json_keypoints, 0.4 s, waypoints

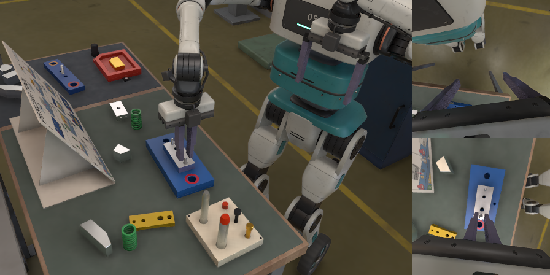R 580 -67 927, 0 0 -100, -94 34 0, 17. L 277 127 1095, 0 0 -100, 0 100 0, 128. Base. Camera 1155 465 1634, -60 -49 -64, -67 74 7
{"right": {"points": [580.2, -67.1, 1047.3, 597.6, -73.3, 927.3, 562.6, -60.6, 927.3]}, "left": {"points": [277.3, 127.5, 1214.9, 277.2, 201.4, 1094.8, 277.2, 53.4, 1095.0]}, "base": [0.0, 0.0, 0.000]}

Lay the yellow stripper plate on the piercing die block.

{"right": {"points": [568.4, -135.8, 1082.9, 585.9, -142.0, 962.9, 550.9, -129.3, 962.9]}, "left": {"points": [277.2, 127.4, 1214.8, 277.0, 201.2, 1094.7, 277.1, 53.2, 1094.9]}}
